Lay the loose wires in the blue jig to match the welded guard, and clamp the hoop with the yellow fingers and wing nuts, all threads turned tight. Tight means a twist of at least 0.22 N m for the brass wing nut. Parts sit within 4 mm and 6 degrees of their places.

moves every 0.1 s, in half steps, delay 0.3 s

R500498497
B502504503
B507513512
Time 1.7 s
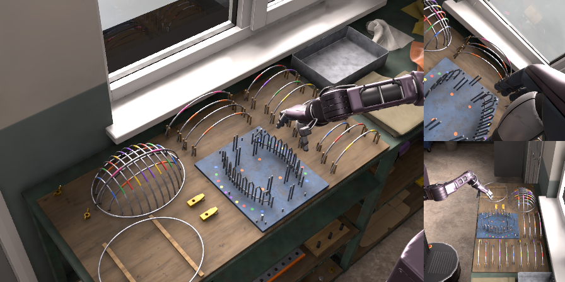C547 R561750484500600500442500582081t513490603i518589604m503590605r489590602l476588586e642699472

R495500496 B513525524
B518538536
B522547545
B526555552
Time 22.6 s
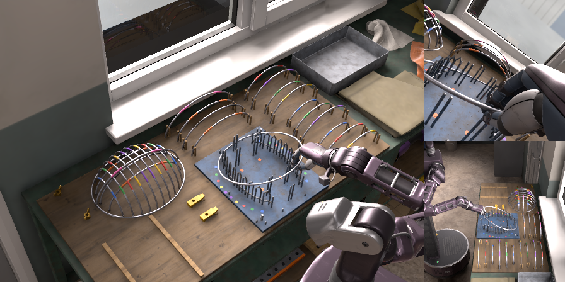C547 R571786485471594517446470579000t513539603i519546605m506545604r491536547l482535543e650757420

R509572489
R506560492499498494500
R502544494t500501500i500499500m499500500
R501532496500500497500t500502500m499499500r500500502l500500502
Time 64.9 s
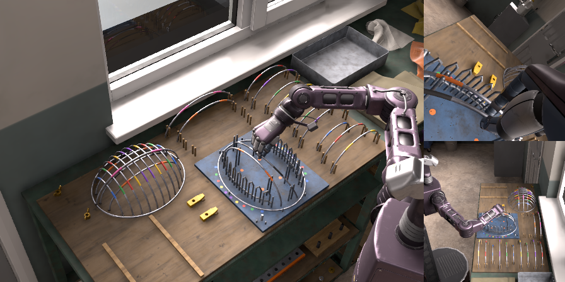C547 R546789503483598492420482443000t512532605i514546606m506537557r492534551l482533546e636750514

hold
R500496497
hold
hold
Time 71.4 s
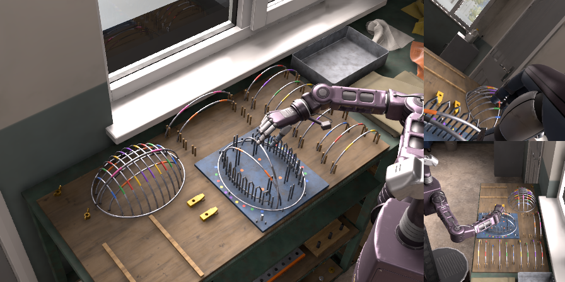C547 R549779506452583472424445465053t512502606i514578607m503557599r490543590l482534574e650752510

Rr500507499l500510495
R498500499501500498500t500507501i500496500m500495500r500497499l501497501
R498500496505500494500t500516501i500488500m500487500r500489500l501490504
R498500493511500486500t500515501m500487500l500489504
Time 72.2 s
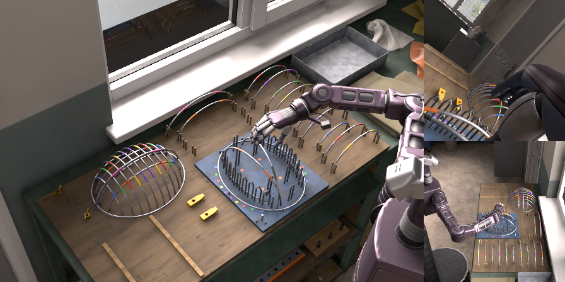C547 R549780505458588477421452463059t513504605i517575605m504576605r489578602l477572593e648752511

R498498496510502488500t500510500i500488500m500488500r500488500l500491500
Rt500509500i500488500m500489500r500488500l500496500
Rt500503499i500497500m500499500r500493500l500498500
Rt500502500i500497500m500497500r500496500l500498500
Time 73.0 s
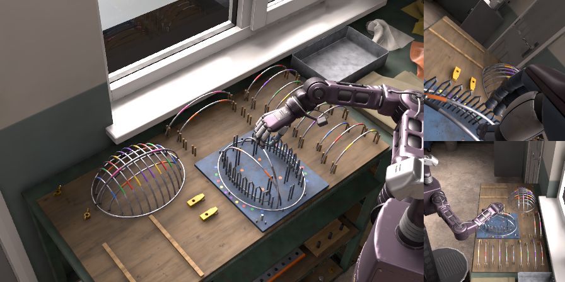C547 R549780505475596490413473459018t513524604i518555605m504555605r489554603l477556592e645751512

R501542498t500498500i500501500m500501500
R501554498500498500500t500504499i500498499m500499499
R501552498t500499501i500501500m499500500
R500532497i500500501m500500501
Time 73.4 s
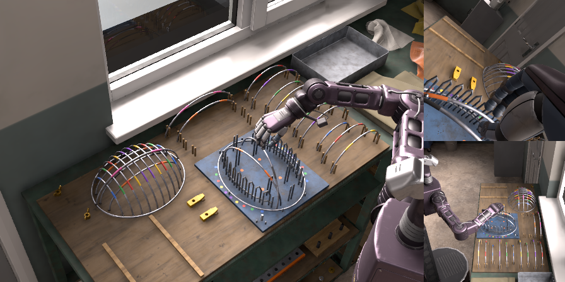C547 R549783505475596490413473459012t513528604i518552605m504552605r489553603l477555592e645751512

R500514497
R500502497
hold
hold
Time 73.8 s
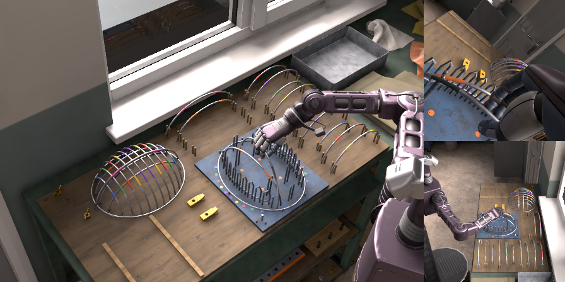C547 R549791505475596489413473458013t513527605i518553606m503553605r489553603l477555592e645752512

hold
hold
R497498497
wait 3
Rt500506500i500493500m500494500r500494500l500494500
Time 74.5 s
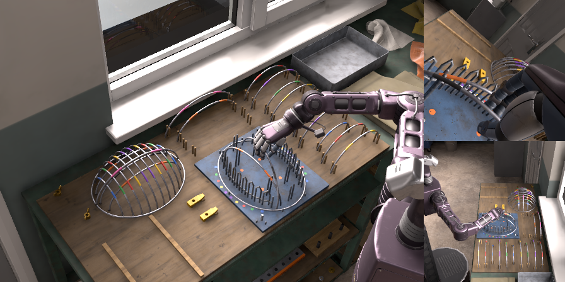C547 R549791505475596489413473458013t513527605i518552606m504553606r489553603l477555592e645752512

hold
Rt500506499i500492499m500494499r500494499l500494500
Rt500506499i500494499m500494499r500494499l501494500
Rt500502499i500498499m500499499r500494500
R500498497t500505498i500497498m500499499r500494500l500494499
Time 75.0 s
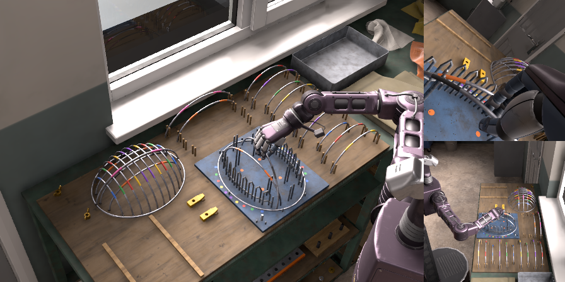C547 R549791505475596489413473458002t513532605i518545606m504547606r489548602l476549592e645752512

hold
R498496499
Rr501498499
hold
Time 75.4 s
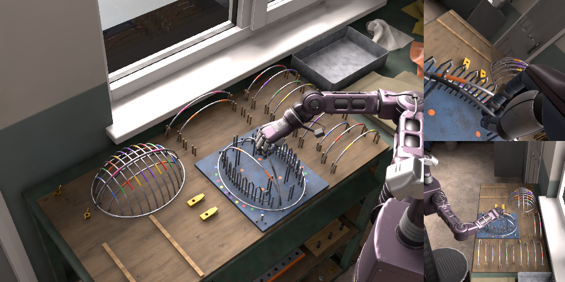C547 R549791505475596489413473458000t513535604i518543605m504545604r489542603l476542592e645752512

hold
R500498497i499497500
R500490497
R501480498
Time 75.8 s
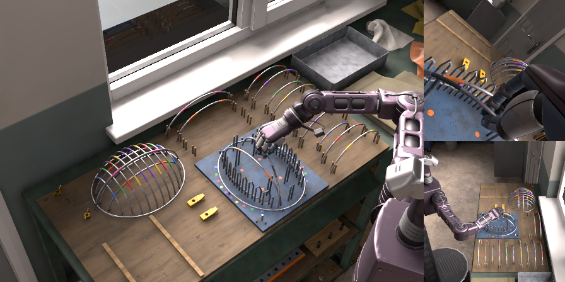C547 R549791505475596489413473458000t513535603i518543605m504545604r490541602l476541591e644752512

R501466498
R500452497t501504499
R500446497
R500454497
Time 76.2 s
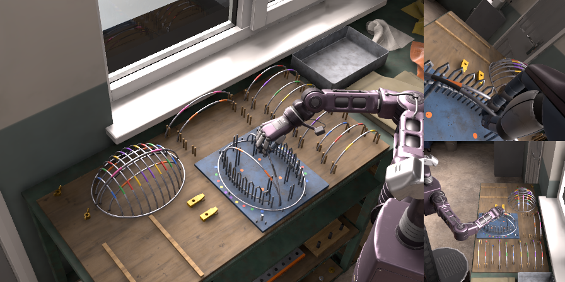C547 R549787505475596489413473458000t512535603i517543606m504545604r490540602l476541591e645751512

R498470499
R498486499
hold
R500498497
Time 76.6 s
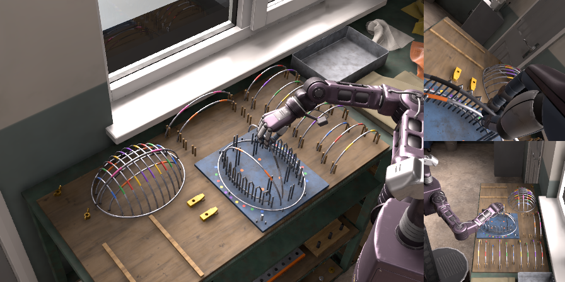C547 R549779505475596490413473458000t512535604i517543606m504545604r490540602l476541591e644750512

hold
R500496497
R500482497
R500468497500498500500
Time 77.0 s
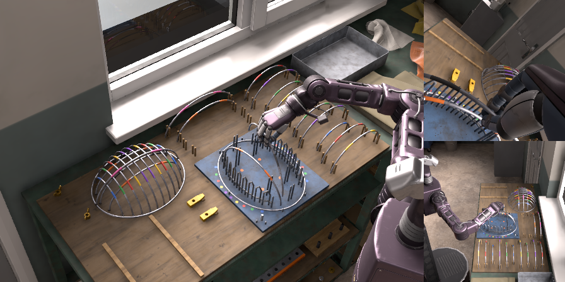C547 R549778505475596489413473458000t512535604i517543606m504545604r490540602l476541591e644750512

R497466497498486499500
R496474499496472499500
R493488499496460499500
R493500499496456499500
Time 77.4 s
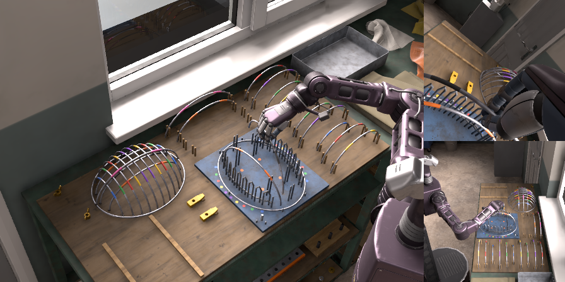C547 R549773505475596488415473455000t512535604i517543606m504545604r490540602l476541591e643750512

R494522498498464499500
R497540497498476499500
R500548497498488499500
R500540497
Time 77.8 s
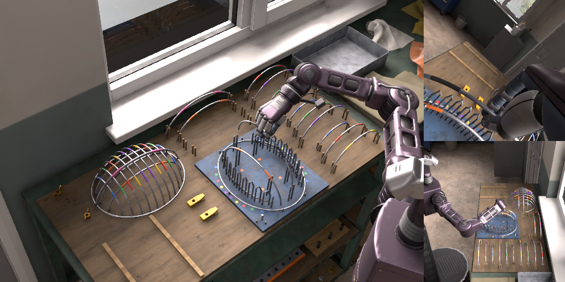C547 R548773505480596479430471435000t512535604i517543606m504545604r490540602l476541591e634750514

R500524497
hold
hold
hold
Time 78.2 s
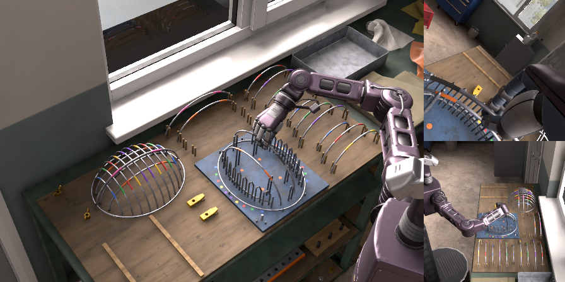C547 R548781504482596477433471431000t512535604i517543606m504545604r490540602l476541591e633751515

R501518498
R501536498
R501544498
R500536500
